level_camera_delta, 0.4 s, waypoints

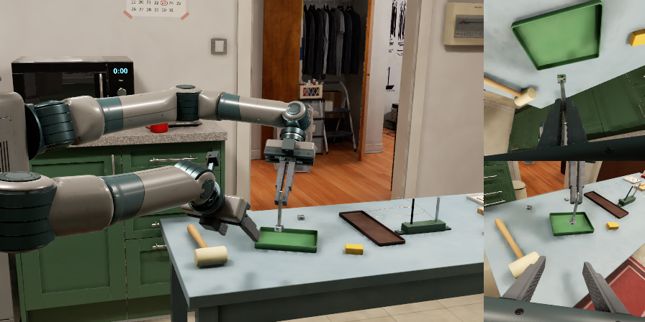R -1 456 1166, 34 64 68, 89 0 -45, 70. L 105 438 1349, -19 71 -68, 97 1 -26, 8. Camera 571, 0 24 97, 100 -1 0

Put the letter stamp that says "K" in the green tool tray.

R496491493500499500500 L514529519501498499493
